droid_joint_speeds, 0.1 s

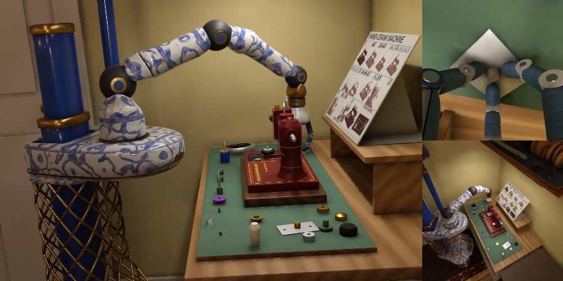R joints -37 63 11 63 -12 54 -49, 504 401 29, 0 0 -100, -13 99 0, 24, tips 0 -20 146, 17 10 146, -17 10 146. Torso joints 519. Base. Camera 952 -1275 482, -41 88 -23, 91 41 -7

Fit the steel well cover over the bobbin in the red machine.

[0.00, -0.01, 0.00, 0.01, 0.00, 0.00, 0.00, 0.88, 0.000, 0.045, -0.013, -0.060, -0.022, -0.019, 0.051, -0.023, -0.024, 0.000, 0.000, 0.000, 0.00]
